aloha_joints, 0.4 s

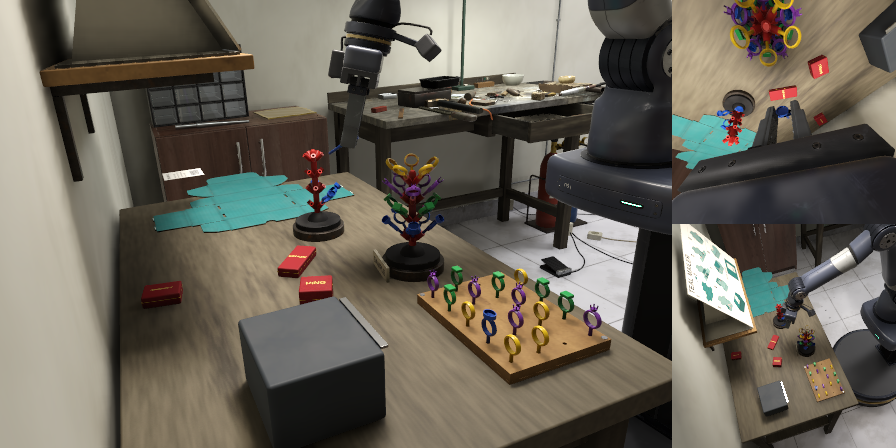R joints 9 34 83 0 49 24, 575 -86 1000, 25 -4 -97, 54 83 10, 21. Torso joints 521. Base. Camera 918 552 1151, -41 -84 -36, -89 46 -6
[0.166, 0.596, 1.441, 0.000, 0.852, 0.424, 0.19, 0.521, 0.000, 0.000, 0.000]

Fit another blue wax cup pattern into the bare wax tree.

[0.263, 0.750, 1.257, 0.009, 0.994, 1.143, 0.18, 0.521, 0.000, 0.000, 0.000]
